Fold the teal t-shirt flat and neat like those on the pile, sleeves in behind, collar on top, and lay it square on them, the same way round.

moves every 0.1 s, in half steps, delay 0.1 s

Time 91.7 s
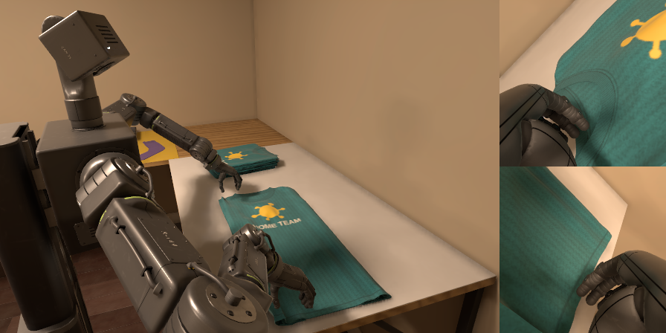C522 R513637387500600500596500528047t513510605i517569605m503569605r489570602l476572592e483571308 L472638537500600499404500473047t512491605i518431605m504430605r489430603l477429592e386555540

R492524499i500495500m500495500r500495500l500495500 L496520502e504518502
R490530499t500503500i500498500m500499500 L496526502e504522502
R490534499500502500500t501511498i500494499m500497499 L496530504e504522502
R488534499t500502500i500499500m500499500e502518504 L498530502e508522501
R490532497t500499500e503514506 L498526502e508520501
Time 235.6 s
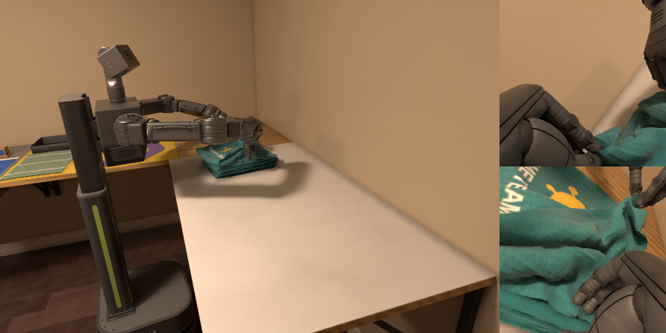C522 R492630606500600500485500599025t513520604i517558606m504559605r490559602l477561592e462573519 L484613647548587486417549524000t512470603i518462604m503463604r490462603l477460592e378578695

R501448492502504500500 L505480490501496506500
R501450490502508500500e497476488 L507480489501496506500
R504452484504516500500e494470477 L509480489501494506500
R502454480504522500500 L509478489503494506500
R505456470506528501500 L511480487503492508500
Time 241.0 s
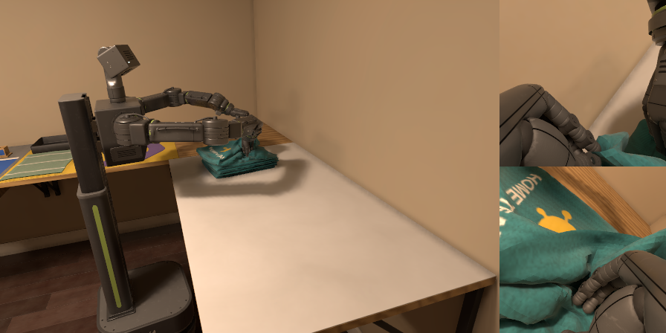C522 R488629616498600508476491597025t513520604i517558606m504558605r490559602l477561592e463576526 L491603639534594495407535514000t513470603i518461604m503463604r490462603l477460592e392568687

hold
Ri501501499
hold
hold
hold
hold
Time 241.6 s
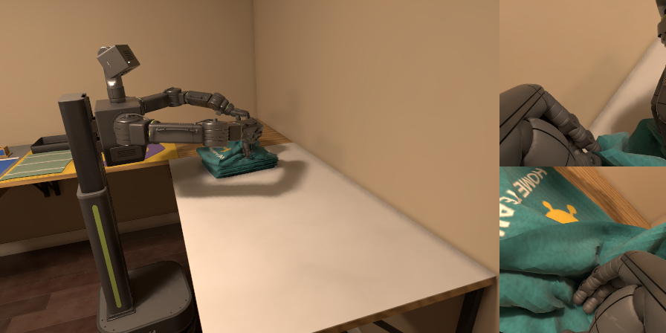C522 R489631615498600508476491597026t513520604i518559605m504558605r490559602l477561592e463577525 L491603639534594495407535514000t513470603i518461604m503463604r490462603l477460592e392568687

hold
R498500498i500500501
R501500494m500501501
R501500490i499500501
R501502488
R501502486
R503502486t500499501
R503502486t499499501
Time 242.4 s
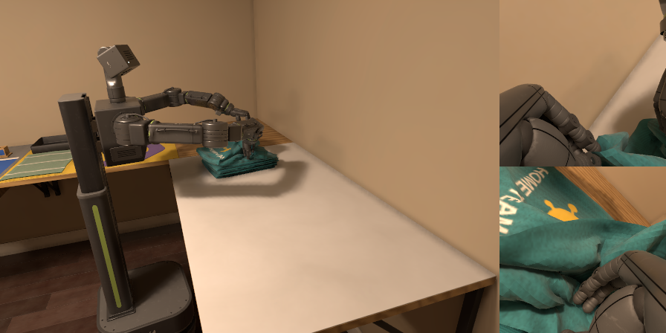C522 R489631614498600508476491597026t513521604i517560606m504559606r490559602l477561592e463577524 L491603639534594495407535514000t513470603i518461604m503463604r490462603l477460592e392568687

R503502486500502500500i500499499m500499499
R501500488t499499500
R501500490i501499499
Rt500500499
R498498496
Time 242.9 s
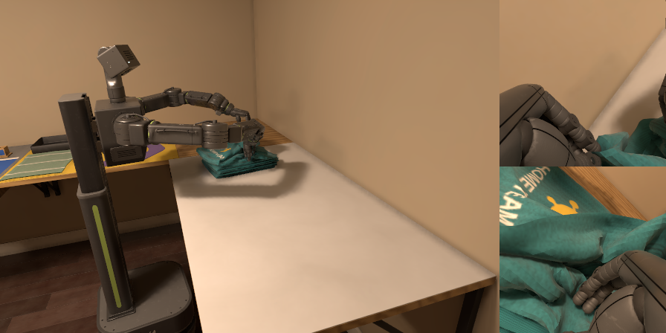C522 R490632611498600508477491597026t512519605i517558605m504558605r490559602l477561592e463578522 L491603639534594495407535514000t513470603i518461604m503463604r490462603l477460592e392568687

Ri500501501
hold
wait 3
R498480498
R500462496e500478498
R501444494500498498500
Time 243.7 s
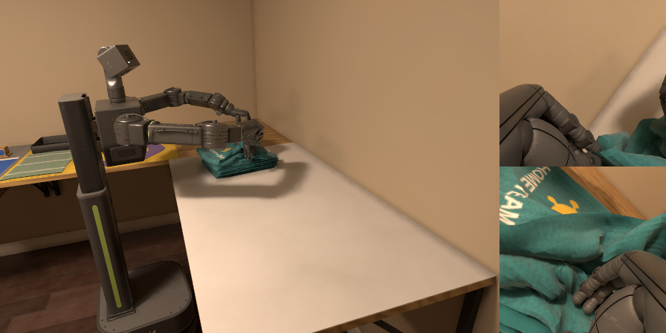C522 R490631611498600508477491597026t512520604i518559606m504558605r490559602l477561592e462578521 L491603639534594495407535514000t513470603i518461604m503463604r490462603l477460592e392568687

R501436490500500498500
R501438486502508500500
R504442478502520500500
R507448469504530500500
R511452457504536500500
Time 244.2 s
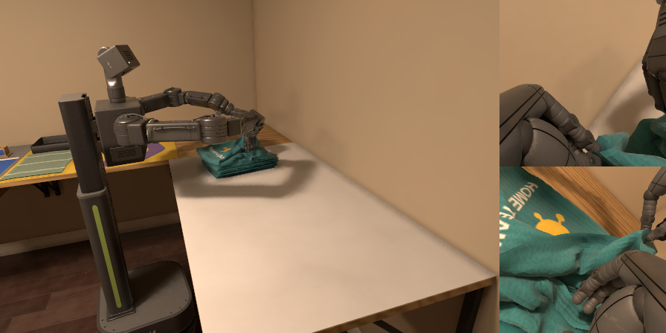C522 R491620609499600509480491598026t512520604i518559606m504558605r490559602l477561592e462571518 L491603639534594495407535514000t513470603i518461604m503463604r490462603l477460592e392568687

R514454445504540500500e483460436
R515458437504540500500
R518464427504538500500
R518472423504536500500
R519478419504534500500
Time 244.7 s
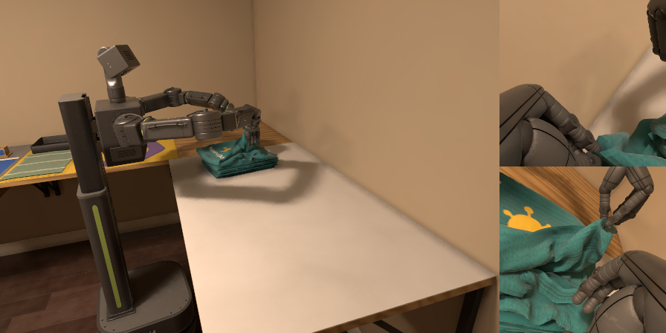C522 R494611598502599512507488599026t512520604i518559606m504558605r490559602l477561592e459564504 L491603639534594495407535514000t513470603i518461604m503463604r490462603l477460592e392568687

R518484421502532500500
R518488427502528500500
R515494437502522500500
R509496457500514500500
hold
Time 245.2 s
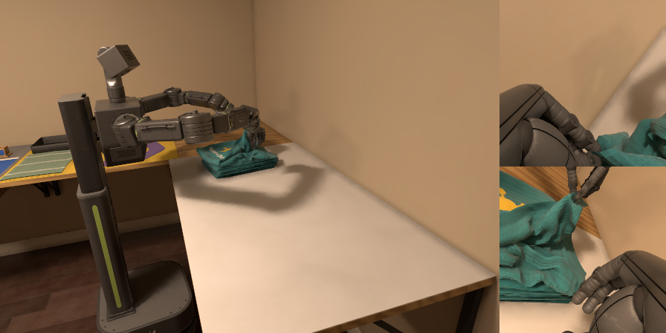C522 R499608583504599514528486595026t512520604i518559606m504558605r490559602l477561592e453563491 L491603639534594495407535514000t513470603i518461604m503463604r490462603l477460592e392568687

hold
hold
hold
R498498500
Re502494504
hold
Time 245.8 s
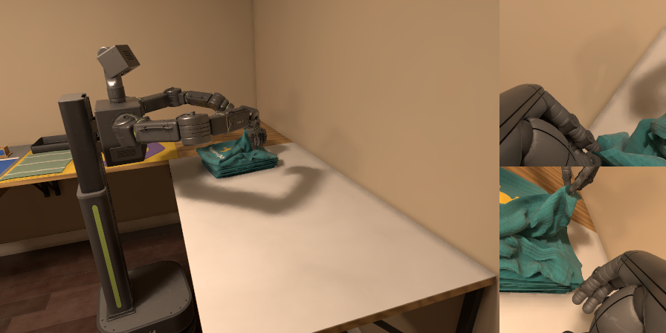C522 R500608580504599513531486594026t512520604i518559606m504558605r490559602l477561592e452563489 L491603639534594495407535514000t513470603i518461604m503463604r490462603l477460592e392568687

hold
hold
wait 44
L503500494500498502500
L509500489502496504500
L516502482501494506500
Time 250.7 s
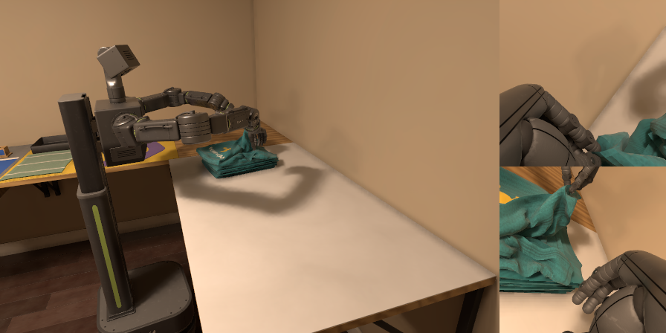C522 R500608580504599513531486594026t512520604i518559606m504558605r490559602l477561592e452562489 L492603639534594495407534514000t513470603i518461604m503463604r490462603l477460592e392568687

L520504480501492508500
L523504476501490508500
L525506474501490508500e538492464
L525508472501490510500e543492458
L527510473501488510500e543490454
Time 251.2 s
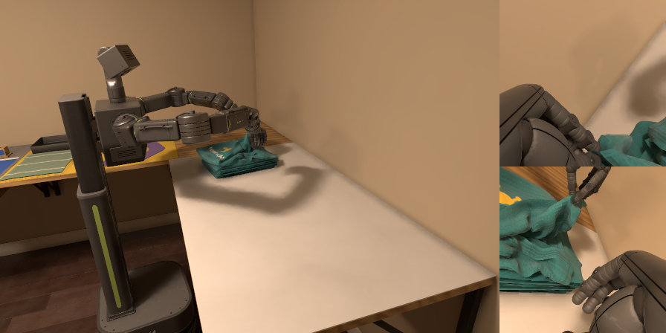C522 R500608580504599513531486594026t512520604i518559606m504558605r490559602l477561592e452562489 L496604635529596497405529509000t513470603i518461604m503463605r490462603l477460592e398567681

L529512471501488512500
L531512471501488512500
L531516471501488512500
L531518473501488510500
L531522473501486510500
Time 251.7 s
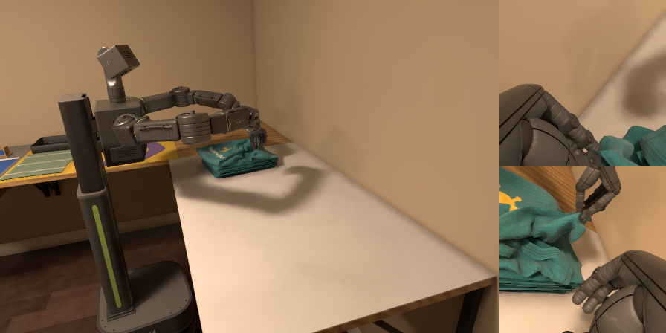C522 R500608580504599513531486594026t512520604i518559606m504558605r490559602l477561592e452562489 L502607630522598499402522502000t513470603i518461604m503463605r490462603l477460592e407566672

L531526475499486510500
L531528475499488510500
L529530477499488508500
L526530479499488508500
L524530480499488508500
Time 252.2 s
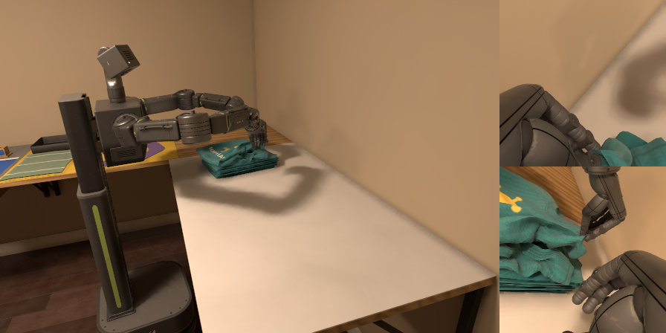C522 R500608580504599513531486594026t512520604i518559606m504558605r490559602l477561592e452562489 L509613624513599501401513493000t513470603i518461604m503463605r490462603l477460592e414569661

L522528482499490508500
L518528484499490506500
L515526488500492504500
L513524489500492504500
L511522491500494504500
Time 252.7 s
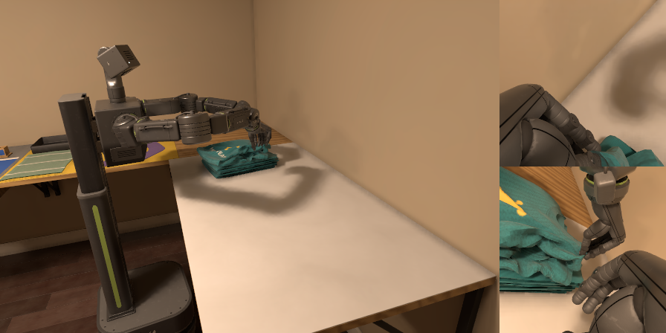C522 R500608580504599513531486594026t512520604i518559606m504558605r490559602l477561592e452562489 L513619621508600501401508486000t513470603i518461604m503463605r490462603l477460592e419572650

L509520493500494504500
L504514496e509520471
L500506498
hold
hold
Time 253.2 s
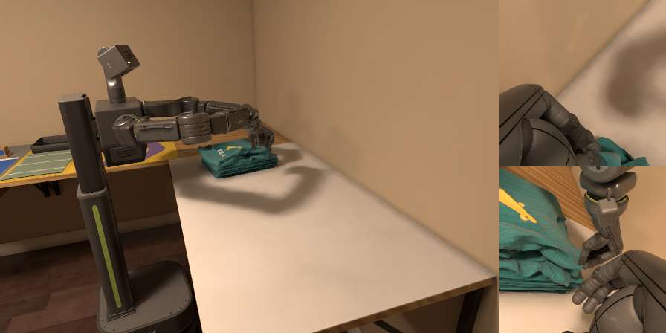C522 R500608580504599513531486594026t512520604i518559606m504558605r490559602l477561592e452562489 L516623619505600501402505482000t513470603i518461604m503463605r490462603l477460592e420575644

hold
hold
hold
L496498502
hold
hold
hold
L496498502
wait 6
R493502505504496498500t500498501i500501500m500502501r500502500l500501500
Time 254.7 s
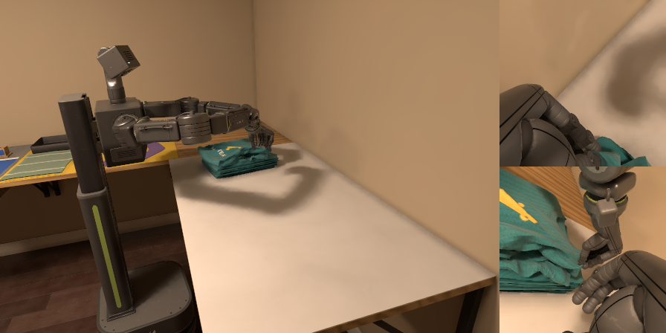C522 R500608580504599513531486594026t512520604i518559606m504558605r490559602l477561592e452562489 L516623619505600501402505482000t513470603i518461604m503463605r490462603l477460592e420575644

R491506511506490499500t500493501i500507500m500508501r500507500l500507500
R486512517508482499500t501492500i500508499m500509500r500508500l500508500
R484516520508478499500i500507500
R482518522510474499500i500503500r500503500
R479520524512472497500
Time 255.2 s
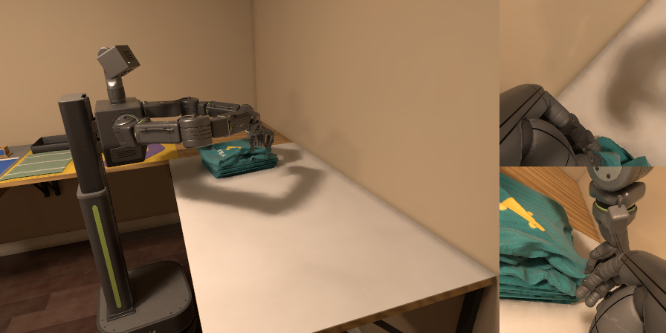C522 R498610582504598518522482596042t513512604i518567605m504567605r490567602l477569592e452565490 L516623619505600501402505482000t513470603i518461604m503463605r490462603l477460592e420575644

R479520526514470497500t500499500
R479520526514470497500
R479520526512472499500
R479520524512474499500
R482516522510476499500
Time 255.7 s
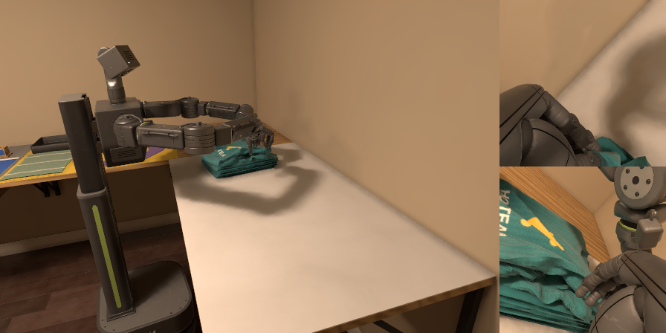C522 R494614587500596527502473596044t513511604i518568606m504568605r490568602l477569592e454572492 L516623619505600501402505482000t513470603i518461604m503463605r490462603l477460592e420575644

R484514518508480499500e506518515
hold
hold
R496500504502498500500
hold
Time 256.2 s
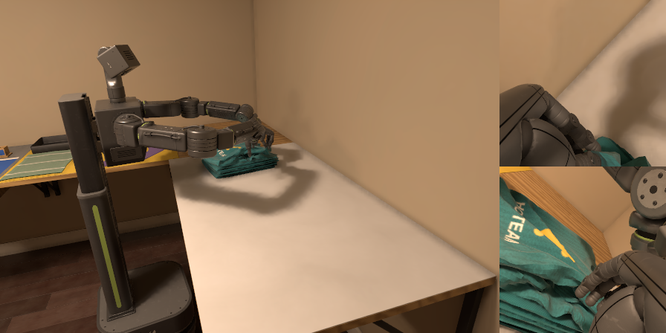C522 R492617590497595531492469595044t513511604i518568606m504568605r490568602l477569592e455575494 L516623619505600501402505482000t513470603i518461604m503463605r490462603l477460592e420575644

hold
hold
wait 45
R496502500504498500500 L496498502500504498500
R496504500510498501500 L496498502500506498500
R496508500516496502500 L496496502500510496500
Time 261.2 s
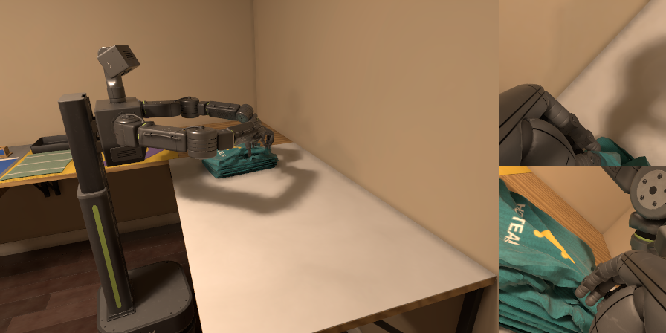C522 R492617590497595533491467594044t513511604i518568606m504568605r490568602l477569592e455575494 L516623619506600501402506483000t513470603i518461604m503463605r490462603l477460592e420575644

R494510499520496502500 L496496502501514494500
R494512499522496502500 L496496502501516492500
R494512501526496503500 L494496501499518492500
R493514505528496503500 L494496501499520492500
R493516509530494503500e490558503 L496494502499522492500
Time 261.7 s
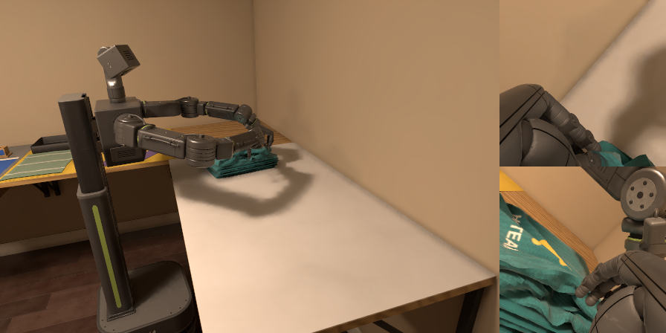C522 R491619591494589546489454588044t513511604i518568606m504568605r490568602l477569592e454582493 L516623619510600500401510493000t513470603i518461604m503463605r490462603l477460592e419576648

R491516511530494503500e489568509 L496494502499522492500
R491516513530494503500e488574515 L496494502499522490500
R490516515530494505500e486576519 L496496502499520492500
R492516519530494505500e487574527 L496496502499520492500
R492514523528494505500e487570531 L496498502499518492500
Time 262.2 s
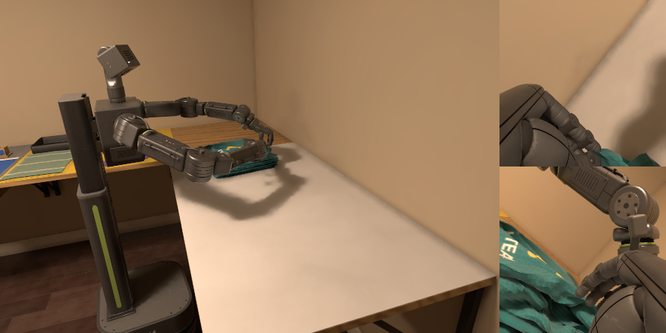C522 R490621593490578561487438577044t513511604i518568606m504568605r490568602l477569592e451594494 L516622619515599498401515506000t513470603i518461604m503463605r490462603l477460592e417577653

R491514529524496503500e488566537 L496496502499516492500
R488512537522496502500e490560541 L496496502501514494500
R488510539518498502500e491554543 L496496502501512494500
R491506531512498503500e494538536 L496498502500508496500
hold
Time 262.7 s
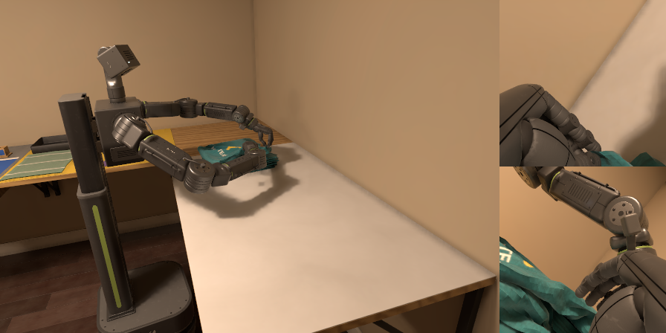C522 R488624600485566574487425564044t513511604i518568606m504568605r490568602l477569592e449607500 L516621619520598496404520518000t512470603i518461604m503463605r490462603l477460592e416578656

hold
hold
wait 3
R496498504
hold
hold
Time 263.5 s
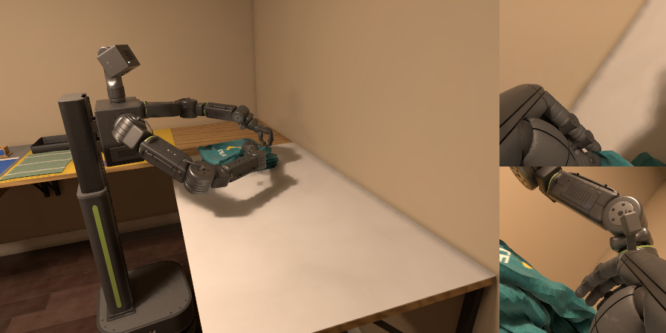C522 R488624602485564575487424563044t513511604i518568606m504568605r490568602l477569592e448610503 L516622619520598496404521519000t512470603i518461604m503463605r490462603l477460592e416579657

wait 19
R497498506
R499498512500500498500
R498498520e501514524
R497498524
R497498528
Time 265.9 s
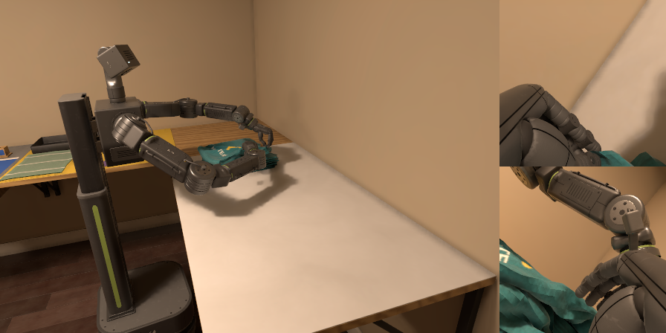C522 R488624603485565575487424563044t513511604i518568606m504568605r490568602l477569592e448610504 L516621619520598496404521519000t512470603i518461604m503463605r490462603l477460592e416579657

R497498530
R495500532
R493500531
R493500529
R493500527
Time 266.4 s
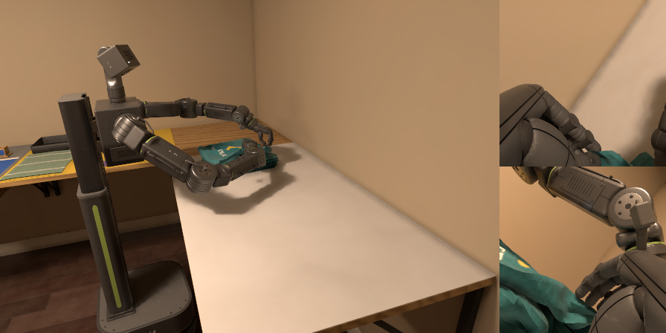C522 R488625609485565575487424563044t513511604i518568606m504568605r490568602l477569592e449612509 L516622619520598496404521519000t512470603i518461604m503463605r490462603l477460592e416579657

R494500523
R494500521
hold
hold
hold
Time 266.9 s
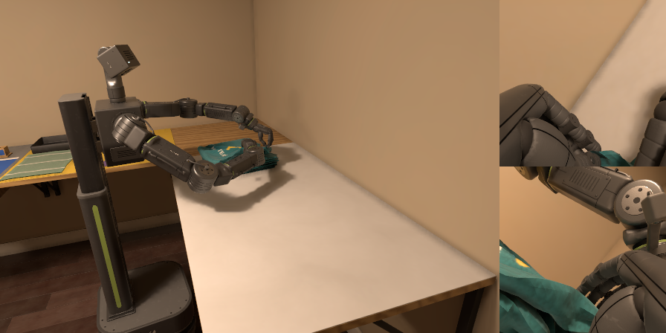C522 R487625614485564575487424563044t513511604i518568606m504568605r490568602l477569592e450613512 L516621619520598496404521519000t512470603i518461604m503463605r490462603l477460592e416579657

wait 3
Rt500505500i500495500m500496500r500495500l500497500
Rm500495500
Rt500505500i500495500r500495500l500497500
Rt500504500i500494500m500495500r500495500l500497500
Rt500504500i500494500m500495500r500495500l500497500
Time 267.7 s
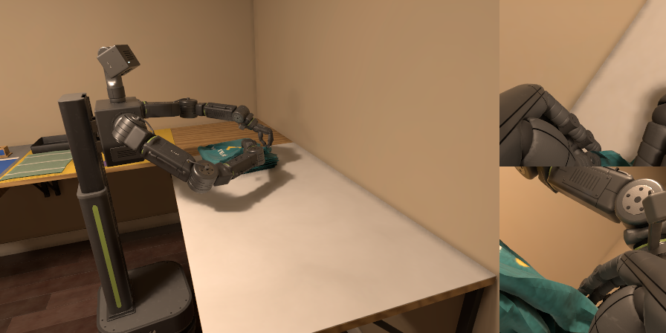C522 R487625614485565575487424563034t513516604i518562606m504563605r490563602l477566592e450613512 L516621619520598496404521519000t512470603i518461604m503463605r490462603l477460592e416579657

Rt500504500i500494500m500495500r500495500l500497500
Rt500504500i500494500m500495500r500495500l500497500
Rt500504500i500494500m500495500r500495500l500496500
Rt500504500i500494500m500495500r500495500l500496500
Rt499504500i500494499m500495500r500495500l500496500
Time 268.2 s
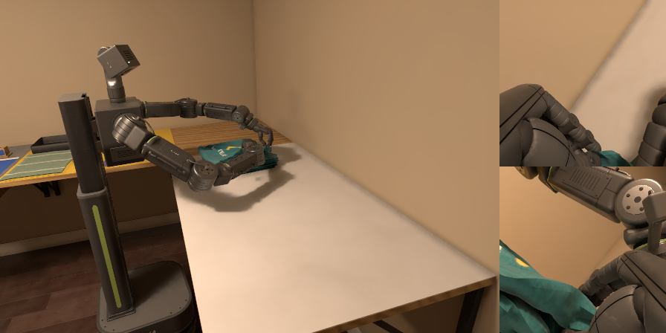C522 R487625614485565575487424563020t513521604i518553606m504555605r490555602l477561592e450613512 L516621619520598496404521519000t512470603i518461604m503463605r490462603l477460592e416579657

Rt499504500i500493499m500495500r500495500l500495500
Rt500504500i500494500m500495500r500494500l500495500
Rt500504500m500495500r500494500l500494500
Rt500504500i500495500m500495500r500494500l500494500
Rt500505500i500494499m500495500r500494500l500494500
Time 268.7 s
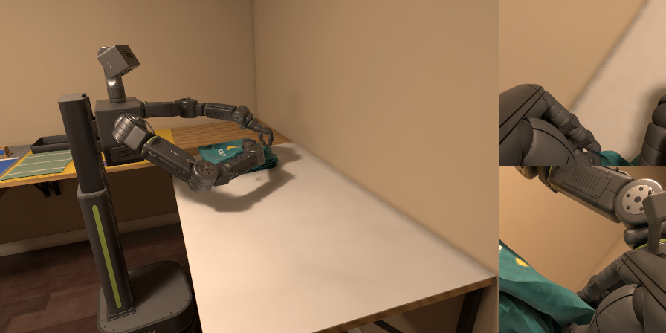C522 R487625614485565575487424563007t513527604i518545606m504548605r490546603l476553592e450613512 L516621619520598496404521519000t512470603i518461604m503463605r490462603l477460592e416579657

Rt500505500i500494498m500495500r500494500l501494500
Rt500505500m500495500r500494499l501494500
Rt500507500m500495500l500494499
Rt500505499i499499500m500499499l500493499
Rt501512496i499495498m500497498r500499500
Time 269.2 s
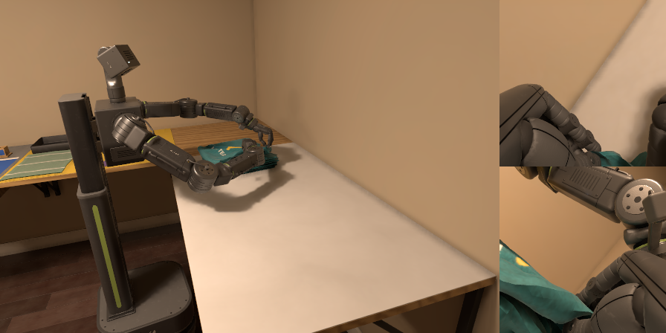C522 R487625614485565575487424563001t513529606i519542605m503542606r489539602l477544592e450613512 L516621619520598496404521519000t512470603i518461604m503463605r490462603l477460592e416579657

Rt501518493i498490496m500495497
Rt502520492i498489495m500494497
Rt502520493
hold
hold
hold
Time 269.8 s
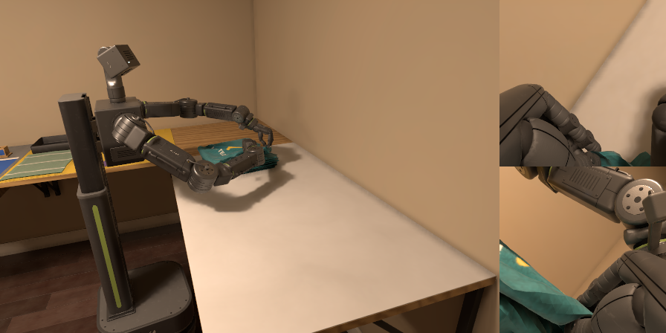C522 R487625614485565575487424563000t511531605i515543605m502542606r489538602l477540591e450613512 L516621619520598496404521519000t512470603i518461604m503463605r490462603l477460592e416579657

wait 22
R498498498502500500500 L498500500
R501498494 L500502498
R501498490504500500500 L500504498500498500500
R503496488504500500500 L500506498500496500500
R503496486506498503500 L500508500500494500500
R504496484506498503500 L502508500500494500500
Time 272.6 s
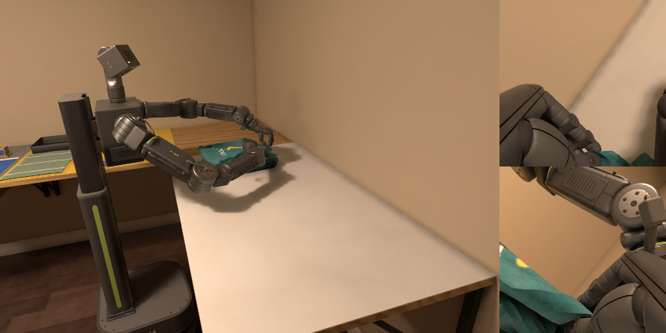C522 R487625613485563576487422561000t511531605i515543605m502542606r489538602l477540591e449613512 L516622619520598496404521518000t512470603i518461604m503463605r490462603l477460592e416579656

R506498485506498503500 L502508500500494500500
R506500485506498501500 L502508500500494502500
R506500485 L502506502500494502500
R504502484504498500500e493514509 L502506502502494502500
R506504485504498500500 L500506502502494502500
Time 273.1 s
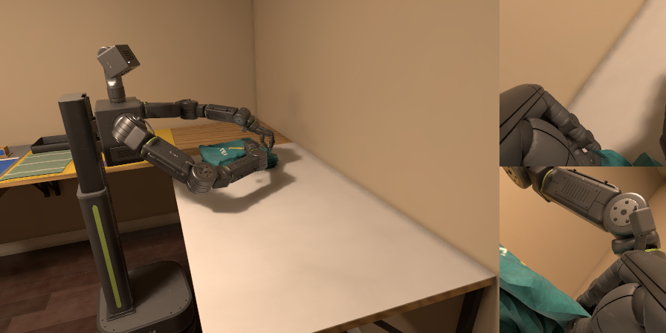C522 R489625609483560578487420558000t511531605i515543605m502542606r489538602l477540591e448614512 L518624619519598497403519514000t513470603i518461604m503463605r490462603l477460592e417580654

R505508486 L500506502502494502500
R505510488504498500500 L500504502500494502500
R505510490 L500502502
R503508490 L500502502500496502500
R503506492502500500500 L498500502500496500500
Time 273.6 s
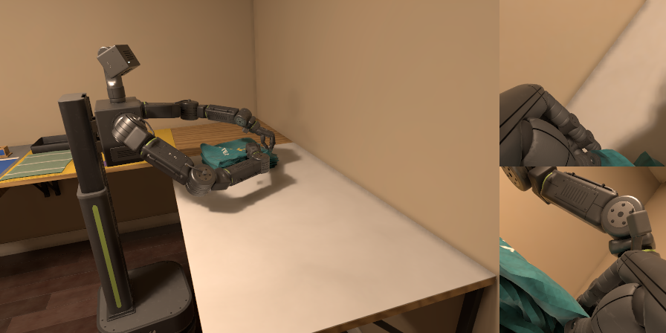C522 R490626607481558580487418556000t511531605i515543606m502542606r489538602l477540591e447617513 L518626619518598498402518510000t513470603i518461604m503463605r490462603l477460592e418580651

hold
R498502498 L496498502500498500500
hold
hold
hold
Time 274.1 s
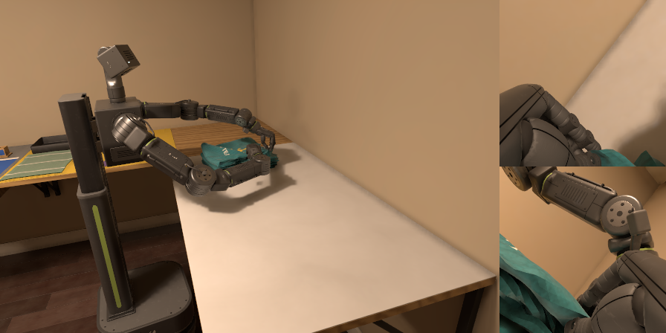C522 R491627606481557580487418555000t511531605i515543606m502542606r489539602l477540591e447617513 L518626620517598498402517508000t513470603i518461604m503463605r490462603l477460592e418580651

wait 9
Rt503516494i501490497m501496498r500502500l499502501
R498498500t502505498i502501500m501505500r500506500l498509502
Rt501492499i502513500m501512500r499518500l499518501
R498496498500498500500t501487499i501516500m501515499r499519500l500518500
Rt500485499i500516499r500515500
Rt500491500i500509499m500509500r501508500l501506499
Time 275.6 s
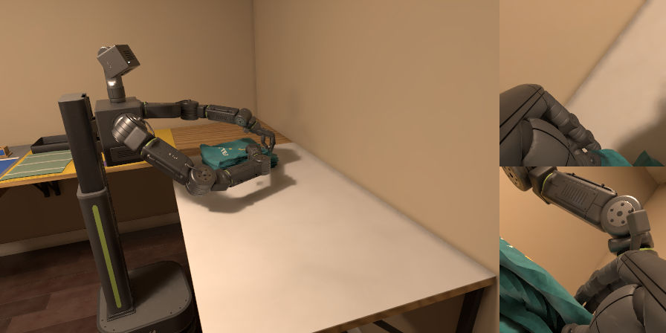C522 R491627606481557580487418555014t513526604i518553606m503552605r489553603l475555593e447617513 L518626620517598499402517508000t513470603i518461604m503463605r490462603l477460592e418580651

R498498500498500500500t500497500l501504499
R498498500
Ri500500501
hold
Ri500499500
hold
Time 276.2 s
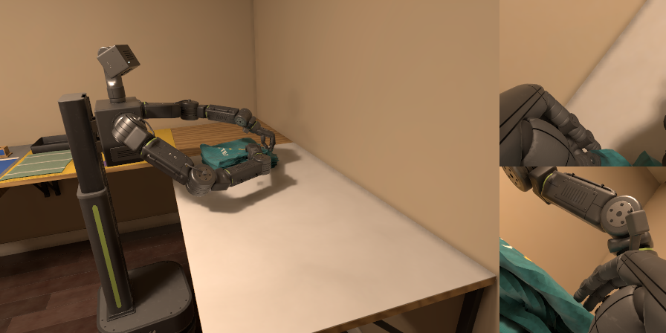C522 R491627605481557580487418556031t513517604i517561605m503561605r489561603l477563592e447617513 L518626620517598499402517508000t513470603i518461604m503463605r490462603l477460592e418580651

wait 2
R501496486
R505494472498500500500 L496500500500498502500
R508492459496502500500
R511492453494502497500 L498500500500496502500
R509490453490504497500 L498498500500494502500
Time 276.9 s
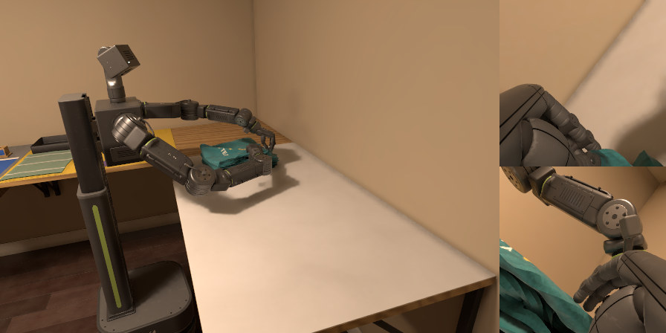C522 R492627602481558579487419557031t513517604i518561605m503561605r489561603l477563592e447616511 L518626620516599499402517508000t513470603i518461604m503463605r490462603l477460592e418580650

R509488457486508497500 L498500500502494504500
R506484460480510498500e501470452 L496500502502494504500
R504482462476512497500e501462448 L496502502500494504500
R502478464474514497500 L496502502500492504500
R502476466474516497500 L498504502500492504500
